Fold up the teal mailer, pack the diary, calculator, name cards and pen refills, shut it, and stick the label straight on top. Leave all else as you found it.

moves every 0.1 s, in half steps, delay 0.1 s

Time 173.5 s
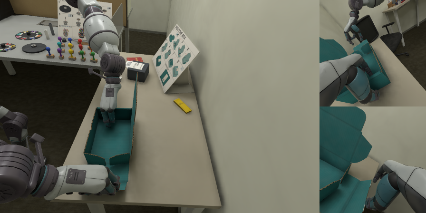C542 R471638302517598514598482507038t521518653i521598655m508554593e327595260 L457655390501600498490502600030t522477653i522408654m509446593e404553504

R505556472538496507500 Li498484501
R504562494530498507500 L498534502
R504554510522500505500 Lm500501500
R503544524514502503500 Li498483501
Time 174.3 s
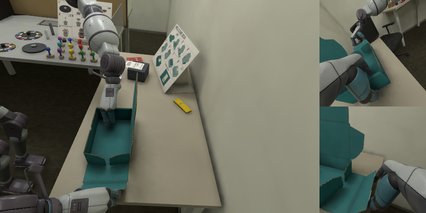C542 R470652306512590542599486501037t521518653i521598655m508554593e327600263 L457655390501600497490503599030t522477653i522408654m508446593e404553504

R499492534492506488500t500499500i500501500
R499484534487506486500
R499482534483504487500i500501500 Li498481501
R501476534477504487500t501499500 L498538502
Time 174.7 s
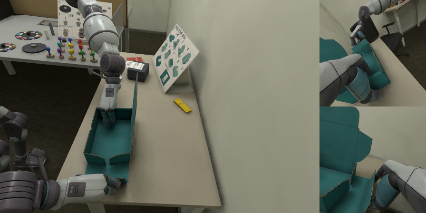C542 R469649312522591535597477498038t520518653i521598655m508554593e323602264 L457655390501600497490503599030t522477653i522408654m508445593e404553504

R499476536472504489500t502498500i500501500
R500478540470506491500t505498500
R502480542472506493500t508498501 Li498480501
R502484546472508495500t511498501 Li497479501
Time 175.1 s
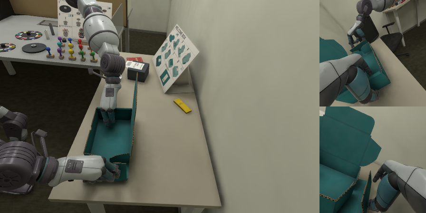C542 R469643318530594516595469501040t513517652i521599655m508554593e321607267 L457655390501600497490503599030t522477653i522409654m508446593e404553504

R504486544472508495500t510499501 Lm500502501
R503494528482506497500t507500500 L498540502
R504502510t505500500
R506506500 Li497478500
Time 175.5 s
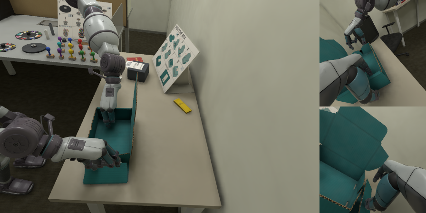C542 R468640324534594501594466502041t524516653i521599655m508554593e322614274 L457655390501600497490503599030t522477653i522408655m508445593e404553504

R506506500500500502500t502500500 Lm500502500
Rt501500500
Rt499500500
Li497477500
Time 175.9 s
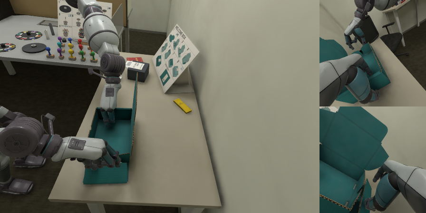C542 R468640324534594500594466502040t525516653i521599655m508554593e323614274 L457655390501600497490503599030t522477653i522408655m508445593e404553504

Rt499500500
Rt499500500
R506508498 Li497476500
hold
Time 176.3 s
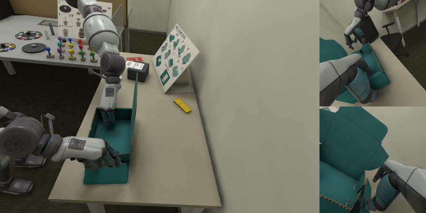C542 R468640324534594500594466502040t522516653i521599655m508554593e323614274 L457655390501600497490503599030t522477653i522408655m508445593e404553504

hold
R506506500t499500500 Lm500503500
Li497475499
R506502492498496494500t500502500i500498500
R505496480491486486500t501505500i501494500m500500497 Lm500503499
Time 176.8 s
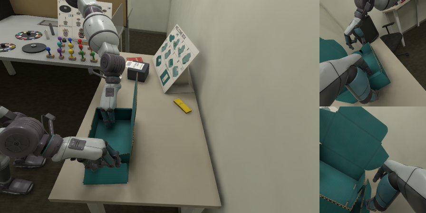C542 R468640324534594500594466502040t521517653i521599655m508554593e323614274 L457655390501600497490503600030t522477653i522408655m508445593e404553504

R503494476489474482500t501509499i501491499m500499496
R503498480491466484500t501512499i501489499m500499496
R503502486496464490500t500499500i499502500m500500502
R504504490498462494500t500495501 Lm501502500
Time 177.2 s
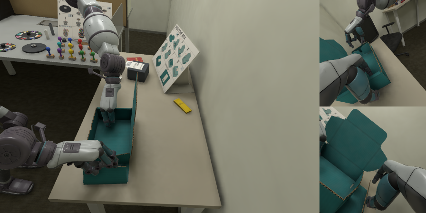C542 R469638321543590501589457519027t521525653i522590654m508553589e319607266 L457655390501600498490503600030t522477653i522407654m508446593e404553504

R504506492498462494500t500494501i499505501 Li497476500
R502506492500462496500m500501501
R502504492500466496500t500501500i500499500e534388449
R504502490500474498500t500502500i500498500e531412465
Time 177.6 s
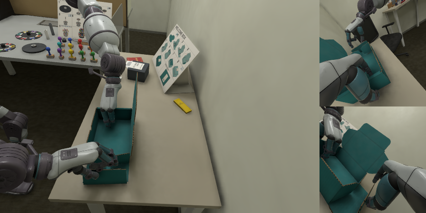C542 R468638321546588510578455542034t521521653i521595655m508554592e323587254 L457655390501600497491503600031t522477653i521406655m509445593e404554504

R504506494500482500500t500503500e525436479
R504506494500486500500t501503500 Li498479499
R504506494500486500500 Lm500503499
R504506496500484500500t501502500i501498500 Li498480499
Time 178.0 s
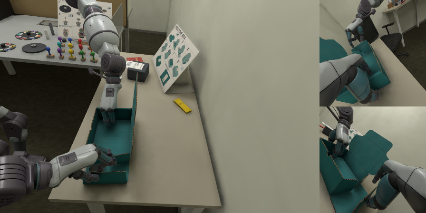C542 R468638319546588515571454554031t521523653i521594655m509554593e328573249 L457655390501600497491503600032t522477653i521405655m509445593e404554504

R504506496500480498500t501503499i501495499 Lt500500501i498481500
R504506498498472498500t500501500i500498500
R502508496498466500500i500499500 Li498482500m500502500
R504506496496464502500t500503500i500497500m500500499
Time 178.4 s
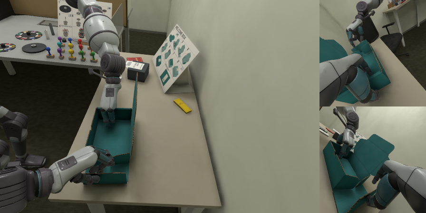C542 R468638319544587521562454564027t522525653i522590655m509554593e328576250 L457655390501600497490503599032t522477653i521405655m509446593e404554504

R504508496496462504500t501509499i501491499m500500496
R506508498496460504500t501514497i502486497 Li498483500
R506510498496460504500t501512498m500500496 Lm499502500
R504510498494462504500t499495501i499504501m500500504e551510524 Li498484500
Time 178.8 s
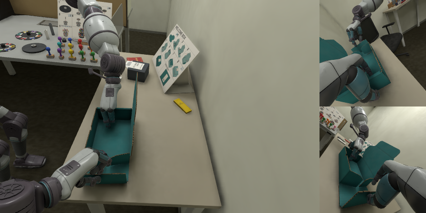C542 R467639319536588530540456581012t522535652i524580653m509554589e335586257 L457655390501600497490503599031t522477654i521405655m509446593e404554504

R504510496494462504500t499494502i498506502e555502524
R506512496494462506500t499494502i498507502 Li498485500m500502500
R506514498488464506500i500499501 Lt499500499
R506514498480468507500t501506499i501496499m500500499
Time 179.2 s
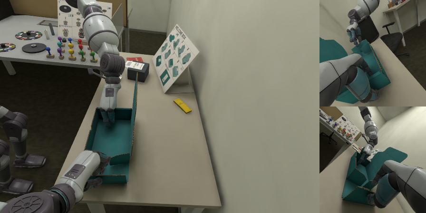C542 R467640318527590535520459589019t521530653i523585655m509554593e342586261 L457655390502600497490503599031t522477654i521405655m508446593e404553504

R506518498472472509500t501514497i502488497m500500496 Li498486501
R506518500468476509500t502523494i503481494 Lt501497500i500499501m500500499
R506520500468478507500i502484496m500500496 Lt501493500i501505500m501500497
R506518498470480507500t502516495i502486496m500500496 Lt501492499i501508499m501501496
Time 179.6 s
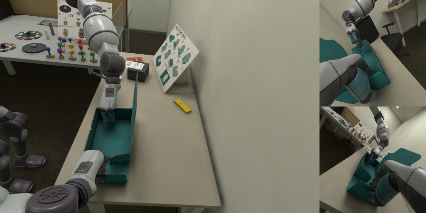C542 R466642318518595525503475597001t522542651i525573652m509554590e352584265 L457655390502600497490503599031t521477653i521405655m508446593e404553504

R506514498476486507500m500500496 L498538504508500504500t501494499i501506499m500500496
R506508498482494505500t502511496i502491496m500500496 Lm500500496
R504508498488498500500t501514495i502487495m500500496 Lm500500496
R504506498490500500500m500500496 Lt501492500i501508500m500500496
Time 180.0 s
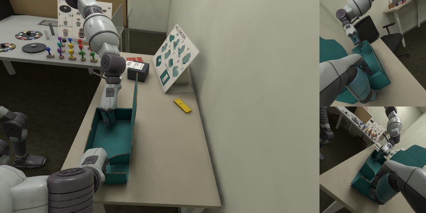C542 R467644317513599510493491599000t522549649i525567651m509554585e358581267 L457655389501600496490504599030t521476653i521406654m509446588e404554504

R502506498492500500500t501515495i502486495m500500496 Lt501491499i501510499m500500496
R504508498492500500500t502515495m500501497 Lt501490499m500500496
R504508498494500500500t502516495i503485495m500501498 Lt501491499m500500496
Ri503484494 Li501509500m500499497
